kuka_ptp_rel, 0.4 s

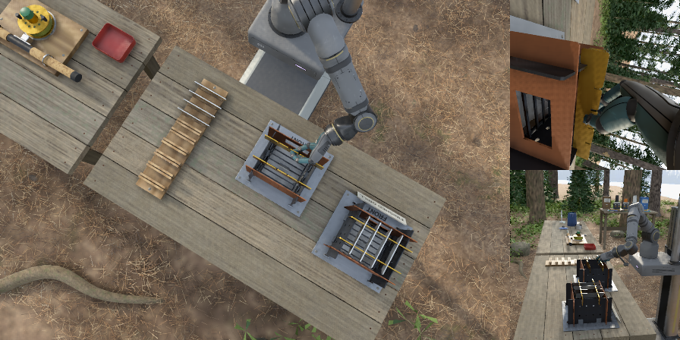R joints -27 41 34 97 90 -83 -110, 464 241 940, 24 -75 -62, 97 23 10, 0, tips 14 35 103, 18 43 106, 4 43 104. Torso joints 525. Base. Camera 695 235 1919, -12 -7 -99, -50 86 0

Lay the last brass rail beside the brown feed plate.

PTP_REL {A1 0.08, A2 0.28, A3 -0.23, A4 0.46, A5 -0.61, A6 0.56, A7 0.43}
